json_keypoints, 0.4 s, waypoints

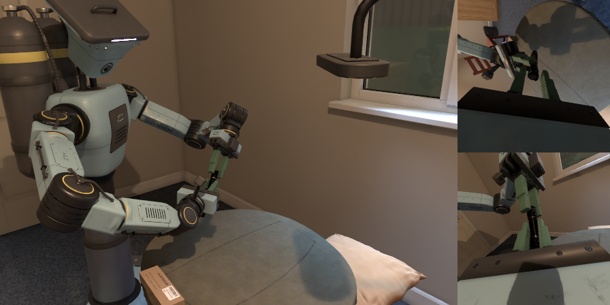R 416 -97 156, 22 97 7, 97 -21 -13, 17. L 427 -64 183, -23 -66 -72, 48 56 -67, 30. Camera 609 -1131 610, -12 94 -32, 99 12 -3
{"right": {"points": [389.3, -214.1, 147.7, 397.8, -93.5, 158.3, 434.0, -101.4, 153.5]}, "left": {"points": [454.9, 14.8, 268.8, 439.1, -49.9, 165.9, 414.8, -78.2, 199.6]}}

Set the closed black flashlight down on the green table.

{"right": {"points": [389.5, -214.3, 148.0, 406.3, -95.4, 157.6, 425.9, -99.7, 155.0]}, "left": {"points": [455.3, 14.7, 268.5, 434.9, -48.1, 165.2, 419.1, -80.6, 200.3]}}
